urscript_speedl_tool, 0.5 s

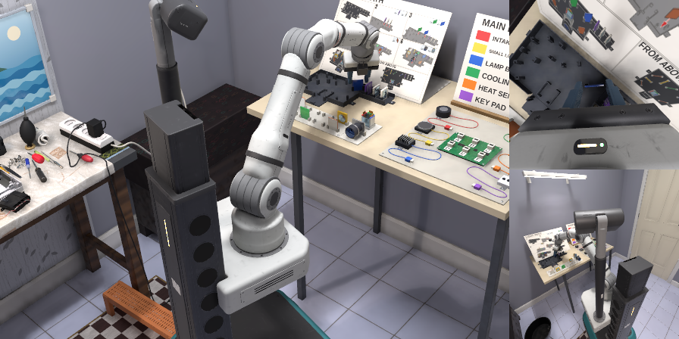R 274 1119 2097, -2 90 43, 100 1 4, 44. Base. Camera 1968, -4 57 82, 100 7 0

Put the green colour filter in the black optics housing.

speedl(in_tool([-0.029, -0.073, -0.074, -0.12, -0.01, 0.27]), a=5)
rq_move(152)
set_base([0.000, 0.000, 0.000])
